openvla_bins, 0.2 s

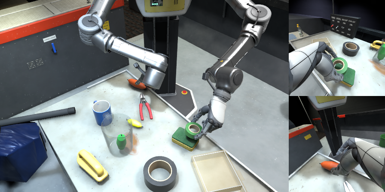R -15 -87 1203, -53 27 81, 61 -55 58, 33, tips 13 17 134, 16 85 136, 7 47 80, -11 44 71. L 192 126 914, -58 63 52, -5 -66 75, 41, tips 12 -10 134, 17 -86 135, 7 -48 67, -11 -46 60. Camera 796, -5 -75 -66

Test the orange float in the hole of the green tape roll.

129 139 136 128 128 128 73 129 132 128 128 126 128 128 128 128 128 128 128 128 128 128 128 128 128 62 128 128 128 128 128 128 128 128 128 128 128 128
